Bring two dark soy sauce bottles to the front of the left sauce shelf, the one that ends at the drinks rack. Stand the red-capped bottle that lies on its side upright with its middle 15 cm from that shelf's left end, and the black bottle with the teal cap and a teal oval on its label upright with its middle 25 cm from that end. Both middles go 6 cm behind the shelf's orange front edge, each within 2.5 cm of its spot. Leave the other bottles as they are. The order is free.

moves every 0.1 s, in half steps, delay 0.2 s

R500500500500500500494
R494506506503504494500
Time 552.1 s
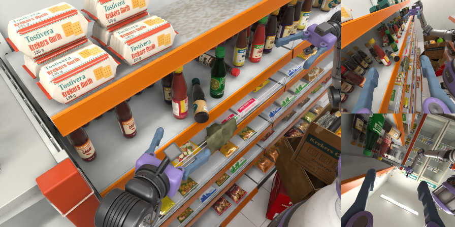C547 R581611407413516454549515414100e657677428 L498611329543531585587511452100e465670258

R486516514506510486488
R476526524507518476500
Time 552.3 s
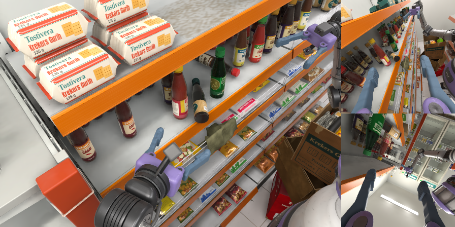C547 R581611408413517454549515414095e657677428 L498611329543531585587511452100e465670258

R467534532510524468494
R458542540513530465500
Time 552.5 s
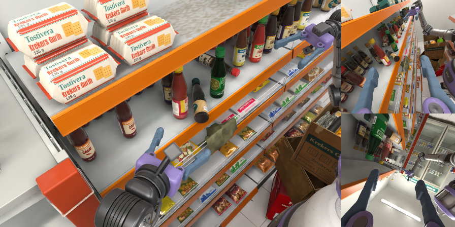C547 R579613410412524459545514412088e657675428 L498611329543531585587511452100e465670258

R451548550513534465494
R447550557512540466500
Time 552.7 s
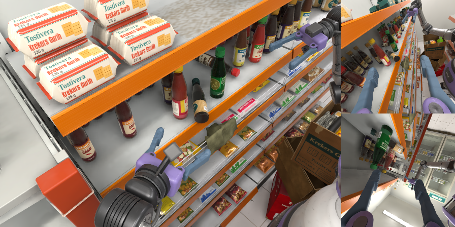C547 R575617413412537468538512408082e657671428 L498611329543531585587511452100e465670258

R441552563510546470494
R437552567509550478500
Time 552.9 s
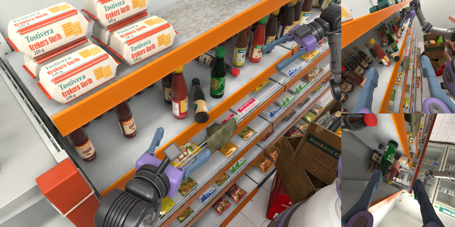C547 R569623419415549482527512405076e655667428 L498611329543531585587511452100e465670258

R432552571507552485500
R431550572506552492500
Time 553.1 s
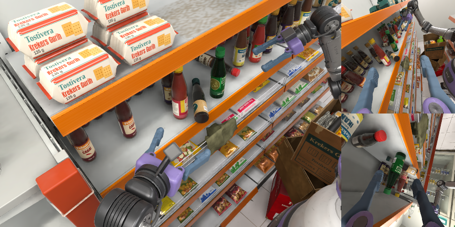C547 R563629426419559499511514402070e652664428 L498611329543531585587511452100e465670258

R432546571504550496500
R438538565501544499500
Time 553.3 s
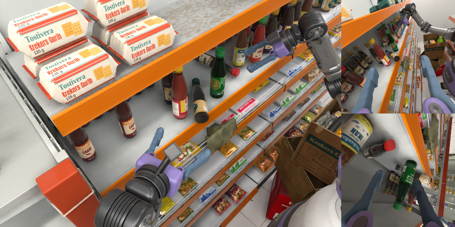C547 R555634434424563516493516402070e649662428 L498611329543531585587511452100e465670258

R448530558499538499500
R460524547497532500500
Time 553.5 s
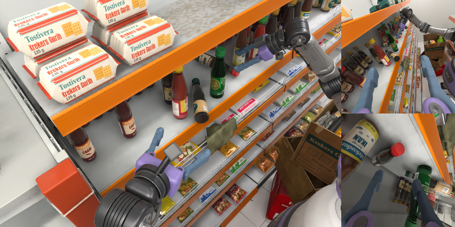C547 R548639442429564530475517405070e644662428 L498611329543531585587511452100e465670258

R467518538499524501500
R478512524499516501500
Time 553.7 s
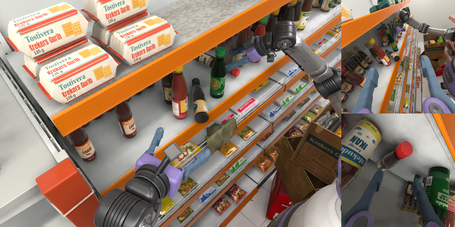C547 R543642448434565538463517409070e639661428 L498611329543531585587511452100e465670258

hold
R499500501
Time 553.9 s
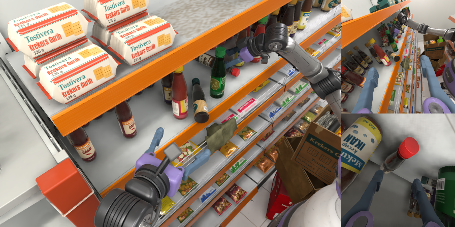C547 R540644452437565543456516412070e636661428 L498611329543531585587511452100e465670258

hold
hold
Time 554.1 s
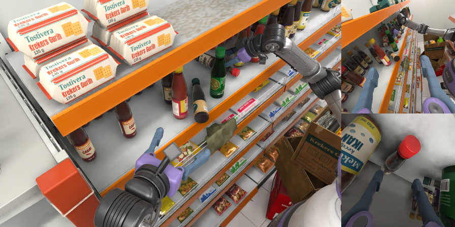C547 R539644452438565544454515413070e635661427 L498611329543531585587511452100e465670258

R494504508500504500500
R486508520499512499500
R477512531496520499500
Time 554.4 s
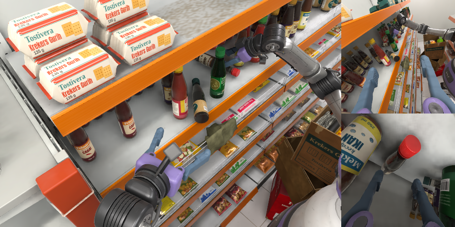C547 R539644452438565544454515413070e635661427 L498611329543531585587511452100e465670258

R471516539490524498500
R474518542486522497500
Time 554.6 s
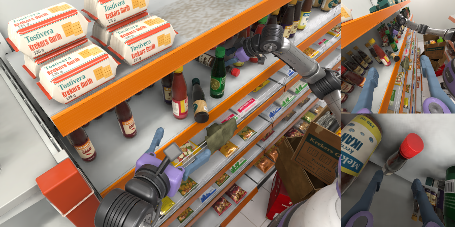C547 R538645454440565546450515414070e633660427 L498611329543531585587511452100e465670258

R478520541482520495500
R484520532480516494500
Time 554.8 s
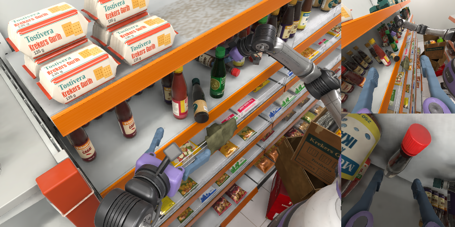C547 R535647458445567549443512419070e628659426 L498611329543531585587511452100e465670258

R488522525482510495500
R490524521484506498500
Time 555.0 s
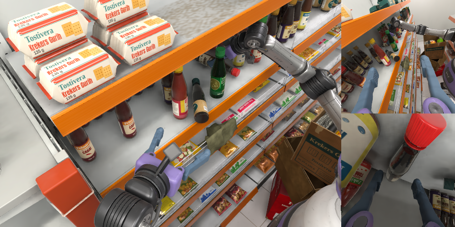C547 R532649463450572548437508423070e623657425 L498611329543531585587511452100e465670258

R493526518487504498500
R491526514
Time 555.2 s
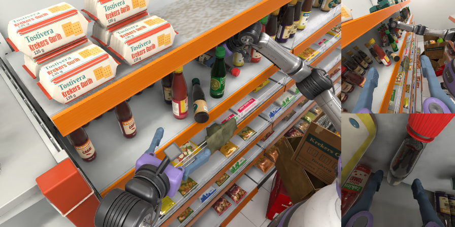C547 R531651466453576545434504425070e619656423 L498611329543531585587511452100e465670258

R491524508
R493518504
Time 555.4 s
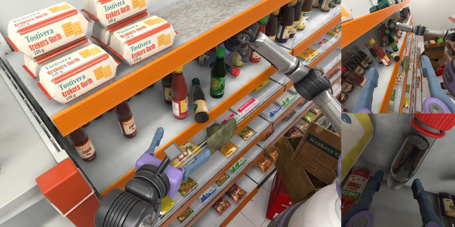C547 R530654468454579541433500426070e617656422 L498611329543531585587511452100e465670258

hold
hold
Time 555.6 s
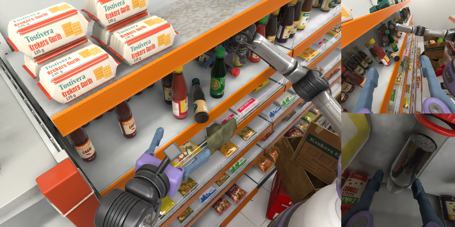C547 R529657469454579541433500426070e617657422 L498611329543531585587511452100e465670258

R501498499500500500460
R500500500500500500460
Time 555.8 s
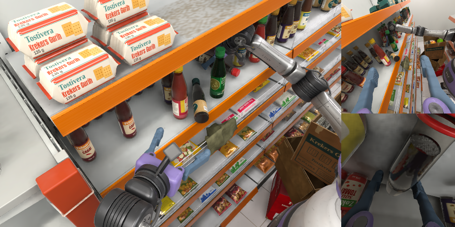C547 R529658469454579541433500426070e617658423 L498611329543531585587511452100e465670258

R500500500500500500460
R500500500500500500460
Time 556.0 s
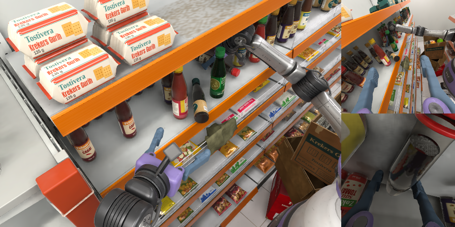C547 R529658469455579541433500426070e617658423 L498611329543531585587511452100e465670258

R500500500500500500460
R500500500500500500490
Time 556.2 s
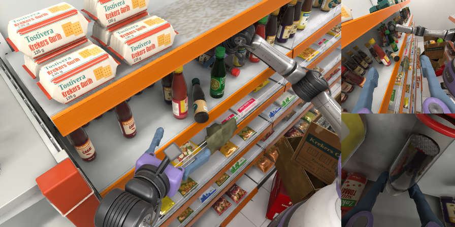C547 R529658469454579541433500426045e617658423 L498611329543531585587511452100e465670258

R500496500500500500490
R503484500500500500490
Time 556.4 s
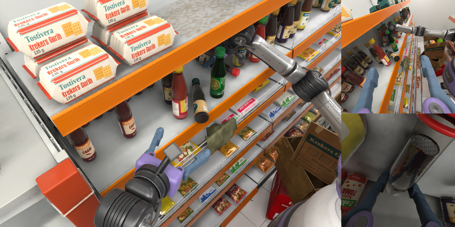C547 R529658469454579541433500426044e617658423 L498611329543531585587511452100e465670258

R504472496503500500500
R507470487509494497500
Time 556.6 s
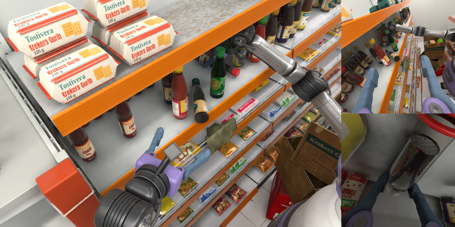C547 R529658469455579541433500426043e617658422 L498611329543531585587511452100e465670258

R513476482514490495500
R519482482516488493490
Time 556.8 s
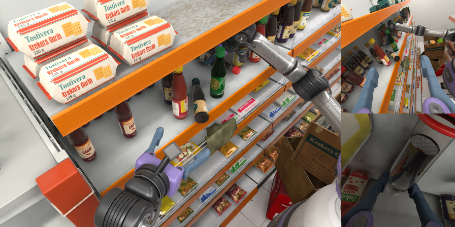C547 R529655469454578542433501425045e617656422 L498611329543531585587511452100e465670258

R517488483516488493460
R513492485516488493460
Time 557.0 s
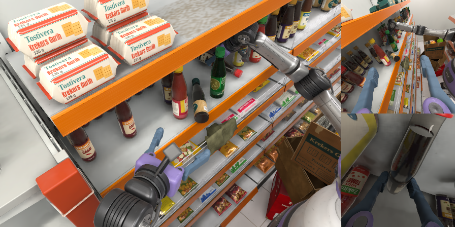C547 R531652467454577545437507423046e618656423 L498611329543531585587511452100e465670258

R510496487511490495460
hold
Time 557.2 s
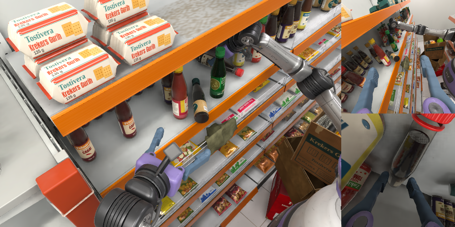C547 R533651465454575547441514421045e621656424 L498611329543531585587511452100e465670258

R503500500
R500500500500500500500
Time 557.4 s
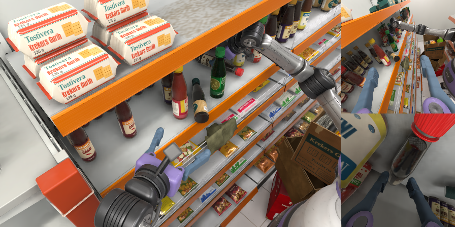C547 R534650464454574549444518419045e623656424 L498611329543531585587511452100e465670258

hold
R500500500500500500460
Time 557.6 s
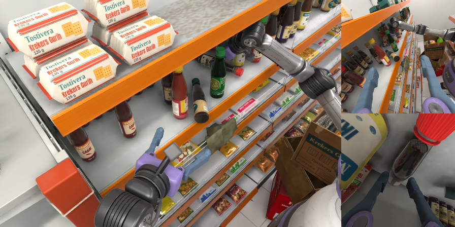C547 R534651464454574548444518419044e623656424 L498611329543531585587511452100e465670258

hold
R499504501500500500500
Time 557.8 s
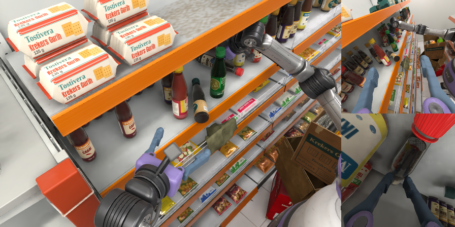C547 R534650463453574549444518419017e623656424 L498611329543531585587511452100e465670258

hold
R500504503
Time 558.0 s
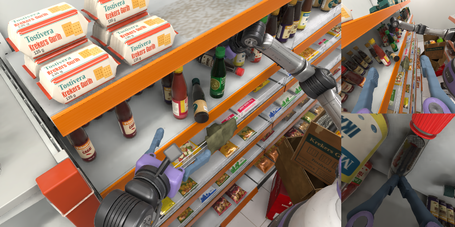C547 R534649463453574549444518419000e623656424 L498611329543531585587511452100e465670258

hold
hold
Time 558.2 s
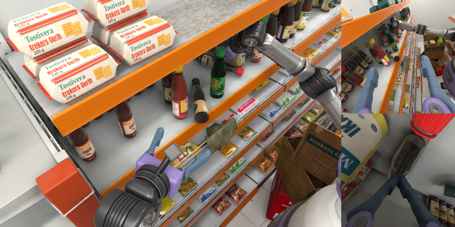C547 R534649463453573549444518419000e623656424 L498611329543531585587511452100e465670258

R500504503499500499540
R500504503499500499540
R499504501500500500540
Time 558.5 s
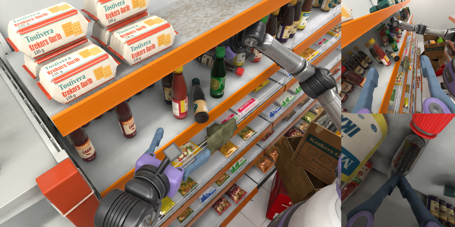C547 R534649463453573549444518419000e623656424 L498611329543531585587511452100e465670258

R499506501500500500540
R499502501500500500539
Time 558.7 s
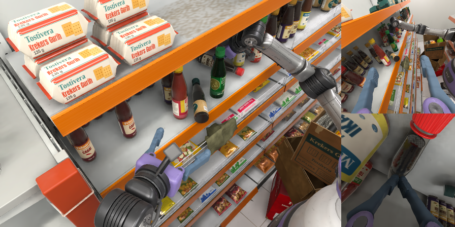C547 R534649463453574549444518419007e623656424 L498611329543531585587511452100e465670258

hold
hold
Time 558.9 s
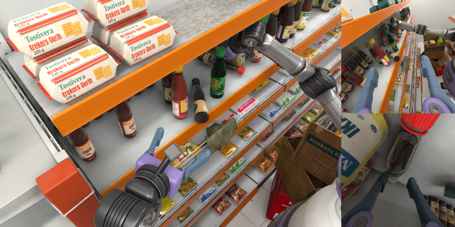C547 R534650464453574549444518419047e623656424 L498611329543531585587511452100e465670258

R500500500
hold
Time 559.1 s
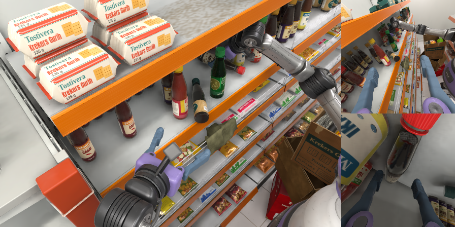C547 R534650463453574549444518419070e623656424 L498611329543531585587511452100e465670258

R501500499506504500500
R503500494510508502500
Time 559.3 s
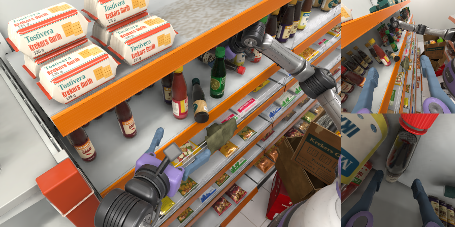C547 R534650463453574549444518419070e623656424 L498611329543531585587511452100e465670258

R509506492501508499500
R514514495490506493500
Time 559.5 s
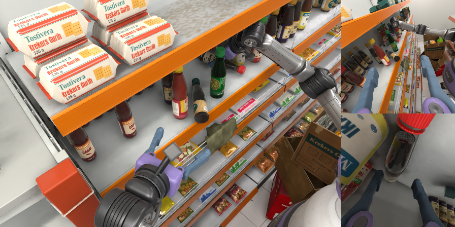C547 R534650463454573551443519420070e623656424 L498611329543531585587511452100e465670258

R513518502485504493500
R508520506483502494500
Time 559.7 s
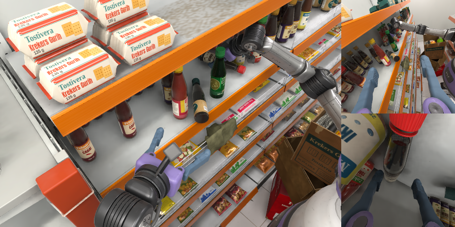C547 R535650462456572553440521422070e624656425 L498611329543531585587511452100e465670258

R504522507486500497500
R500524508490500498500
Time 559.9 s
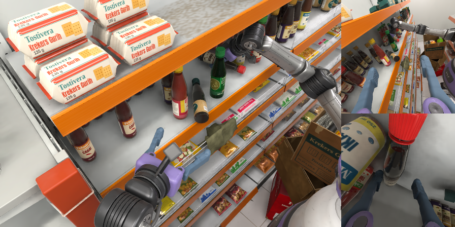C547 R536652463459576550440518422070e624656424 L498611329543531585587511452100e465670258

R497524508
R493520507
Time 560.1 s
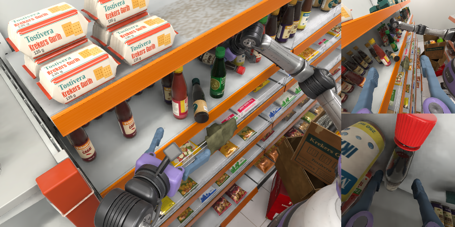C547 R537654463460579545440515421070e623657424 L498611329543531585587511452100e465670258

hold
R499502501
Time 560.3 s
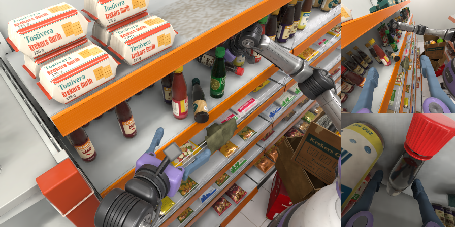C547 R536657464460581544440513421070e623658424 L498611329543531585587511452100e465670258

R501500501501500499460
R501500501501500499460
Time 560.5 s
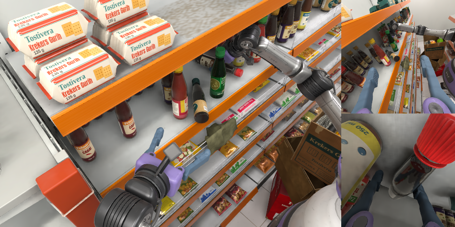C547 R536658465460581544440513421070e622658424 L498611329543531585587511452100e465670258

R500500500500500500460
R500500500500500500460
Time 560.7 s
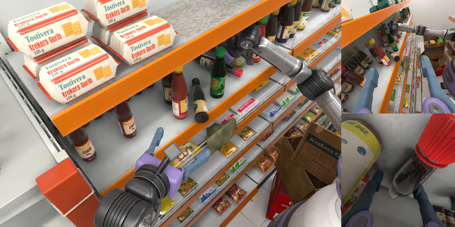C547 R536658465460581544440514421070e622658424 L498611329543531585587511452100e465670258

R500500500500500500490
R501492499500500500490
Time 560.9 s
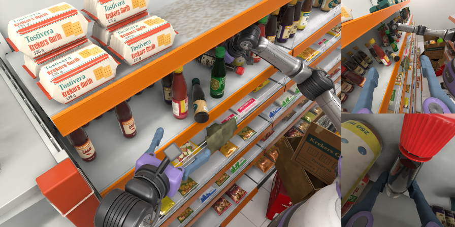C547 R536658465461581544440514421045e622658424 L498611329543531585587511452100e465670258

R503478497500500500490
R506470492506496500490
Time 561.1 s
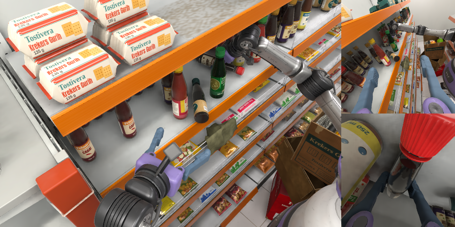C547 R536658465461581544440514421044e622658424 L498611329543531585587511452100e465670258

R510474485513492496500
R513478482517488495500
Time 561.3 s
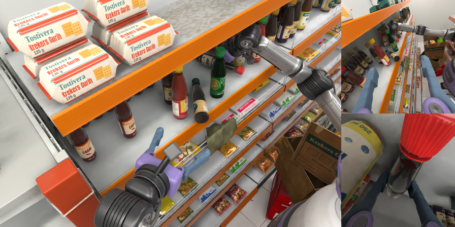C547 R536657465461581544440514421044e622657424 L498612329543531585587511452100e465670258

R514482480519486493500
R516488482516486493500
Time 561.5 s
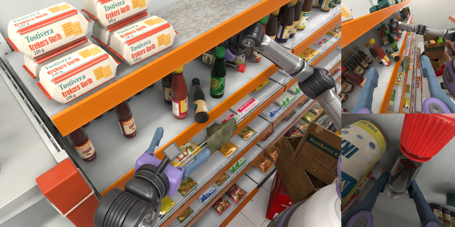C547 R537654463460579547442518420043e623656424 L498611329543531585587511452100e465670258

R514490486513488493500
R510492490509492494500
